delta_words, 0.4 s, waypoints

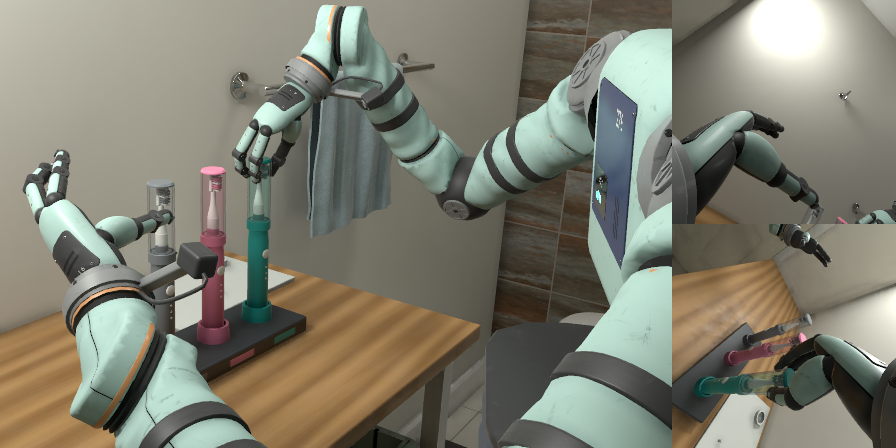R -82 253 1008, -23 96 18, -64 -2 -77, 22, tips 11 22 104, 19 54 105, 3 57 104. L -183 190 665, 13 -17 98, 90 44 -4, 81, tips 13 10 103, 18 -89 104, 3 -89 105. Camera 482, 1 30 95, 100 -5 0

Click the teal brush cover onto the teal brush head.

R left 1 up 3 away 2 cw 4 close 15t505526490i498484494m501491497 L left 2 away 2 tipaway 0
